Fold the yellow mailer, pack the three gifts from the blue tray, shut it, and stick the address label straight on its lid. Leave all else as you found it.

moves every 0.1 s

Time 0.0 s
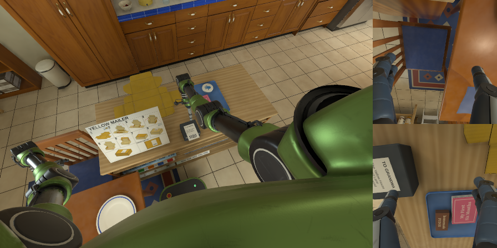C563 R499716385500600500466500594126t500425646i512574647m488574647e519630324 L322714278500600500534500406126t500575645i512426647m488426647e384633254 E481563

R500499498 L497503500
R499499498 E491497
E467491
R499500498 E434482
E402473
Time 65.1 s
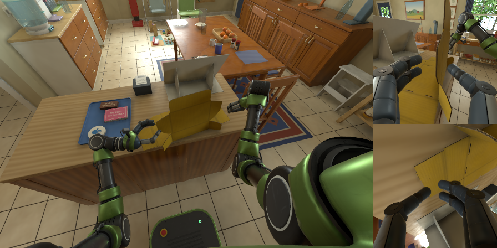C552 R567657398450583525414455476012t500484646i512514647m488514647e563645306 L461636349578497563563502422044t500531645i512470647m488470646e437657249 E486552

hold
L498499498
hold
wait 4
L499499498
hold
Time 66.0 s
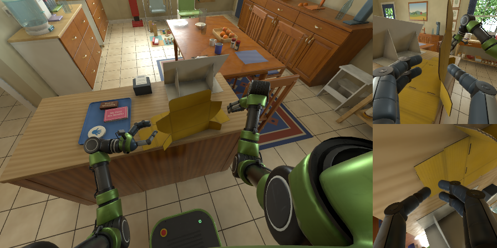C552 R567657398450583525414455477012t500484646i512514647m488514647e563645306 L459635348577497564564501423044t500531645i512470647m488470646e437657248 E486552

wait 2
L500499499
R500496499e500496501 L500496499e500497501
R500492499e500492501 L500492499e500492501
R500486499e500487501 L500487499e500487501
R500482499e500482501 L500483499e500482501
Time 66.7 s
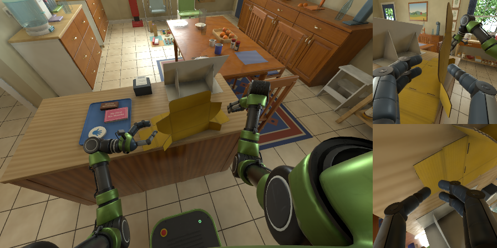C552 R567656398450583525414455477012t500484646i512514647m488514647e563645306 L459635348576497564564501424044t500531645i512470647m488470646e437657248 E486552

R500477499e500478501 L500478499e500478501
R499473499e500475502 L500473499e500475501
R499468499e500473503 L499469499e499474502
R499469499e500473503 L499469499e499474502
R500471499e500473502 L499471499e499474501
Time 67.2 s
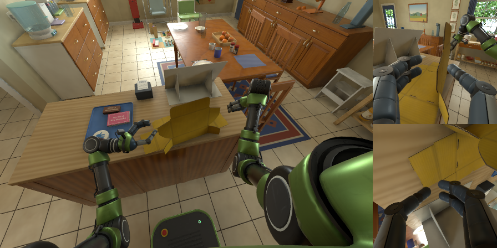C552 R567655398450583525414455477012t500484646i512514647m488514647e563645307 L459634348576497564564501424044t500531645i512470647m488470646e437657248 E486552

R500472498e500474501 L500472499e500474501
R500472498e500474501 L500473499e500474501
R500474499e500474501 L500475498e500474500
R500474499e500474501 L500474498e500474500
R499475499e500474500 L500475499e500474500
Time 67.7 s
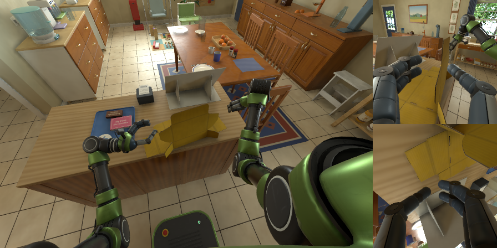C552 R567655398450583525414455477012t500484646i512514647m488514647e563645307 L459634348576497564564501424044t500531645i512470647m488470646e437657248 E486552

R499474499e500474501 L499474499e500474501
R499474499e500474501 L499474499e500474501
R500473499e500474501 L499473499e500474501
R500473498e500474501 L500474499e500474501
R500474498e500474500 L500474499e500474501
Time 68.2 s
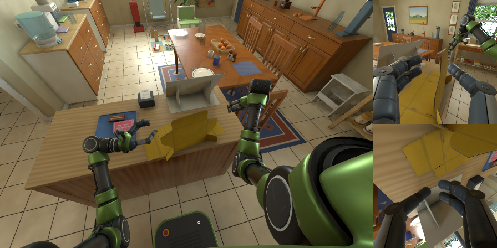C552 R567655398450583525414455477012t500484646i512514647m488514647e563645307 L459633348576497564564501424044t500531645i512470647m488470646e437657248 E486552

R500473499e500474501 L500474498e500474501
R500474499e500474501 L500474498e500474500
R500473499e500474501 L500473498e500474501
R499474499e500474501 L499474499e500474501
R499474499e500474501 L499474499e500474501
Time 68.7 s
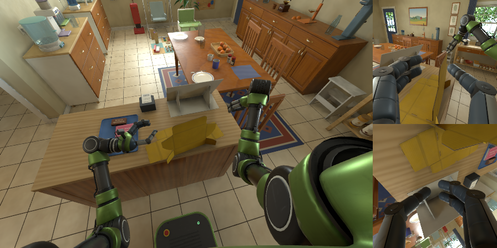C552 R567655398450583525414455477012t500484646i512514647m488514647e563645307 L459633348576497564564501424044t500531645i512470647m488470646e437657248 E486552

R499473499e500474501 L499474499e500474501
R500473498e500474501 L500474499e500474501
R500474498e500474501 L500474499e500474501
R500474498e500474501 L500474498e500474501
R500474499e500474501 L500474498e500474501
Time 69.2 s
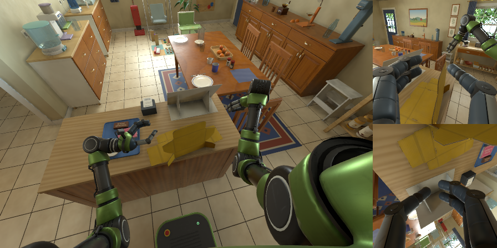C552 R567655397450583525414455477012t500484646i512514647m488514647e563645307 L459634348576497564564501424044t500531645i512470647m488470646e437657248 E486552

R500473499e500474501 L499473498e500474501
R499473499e500474501 L499474499e500474501
R499473499e500474501 L499474499e500474501
R499475499e500474500 L500476499e500474501
R500478498e499475499 L500479499e500474500
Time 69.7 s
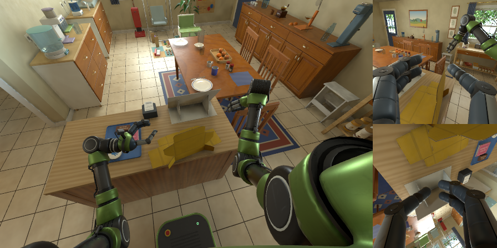C552 R567655398450583525414455477012t500484646i512514647m488514647e563645307 L459634348576497564564501424044t500531645i512470647m488470646e437657248 E486552

R500483498e499479498 L500483498e500478499
R500488498e499485499 L500488498e500485500
hold
hold
hold
